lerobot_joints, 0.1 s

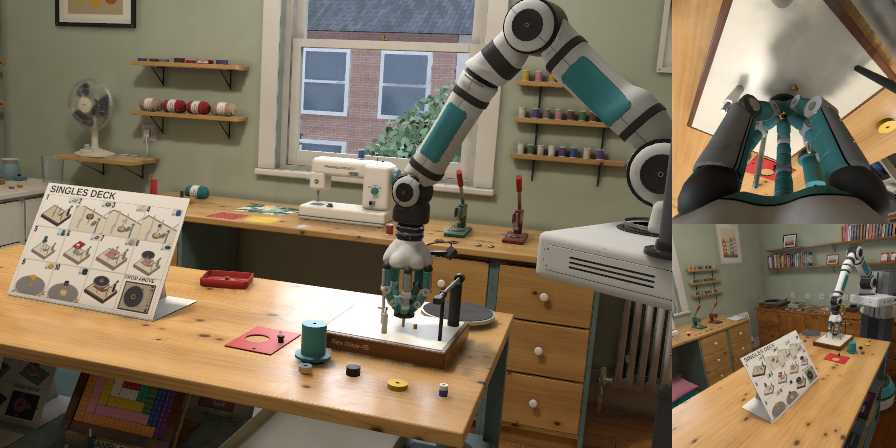R joints -17 40 110 0 29 -83, 529 148 87, 0 0 -100, -18 98 0, 9, tips 0 -13 146, 12 -4 146, 8 10 146, -8 10 146, -13 -4 146. Torso joints 781. Base. Camera -572 1287 538, 75 -64 -17, -64 -77 5
{"j1.pos": -17.4, "j2.pos": 40.2, "j3.pos": 110.4, "j4.pos": 0.0, "j5.pos": 29.3, "j6.pos": -82.9, "grip.pos": 6, "thumb_x.pos": 0.0, "thumb_y.pos": -12.9, "thumb_z.pos": 145.6, "index_x.pos": 11.9, "index_y.pos": -4.3, "index_z.pos": 145.6, "middle_x.pos": 7.6, "middle_y.pos": 10.0, "middle_z.pos": 145.8, "ring_x.pos": -7.7, "ring_y.pos": 10.1, "ring_z.pos": 146.0, "little_x.pos": -12.8, "little_y.pos": -4.5, "little_z.pos": 145.6, "t1.pos": 781.1, "forward.pos": 0.0, "left.pos": 0.0, "turn_left.pos": 0.0}

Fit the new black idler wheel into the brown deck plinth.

{"j1.pos": -17.4, "j2.pos": 40.8, "j3.pos": 110.3, "j4.pos": 0.0, "j5.pos": 28.7, "j6.pos": -82.9, "grip.pos": 0, "thumb_x.pos": 0.0, "thumb_y.pos": -8.4, "thumb_z.pos": 143.1, "index_x.pos": 5.1, "index_y.pos": -2.6, "index_z.pos": 141.8, "middle_x.pos": 2.5, "middle_y.pos": 4.3, "middle_z.pos": 141.5, "ring_x.pos": -2.3, "ring_y.pos": 3.3, "ring_z.pos": 141.6, "little_x.pos": -5.7, "little_y.pos": -1.4, "little_z.pos": 141.2, "t1.pos": 781.1, "forward.pos": 0.0, "left.pos": 0.0, "turn_left.pos": 0.0}
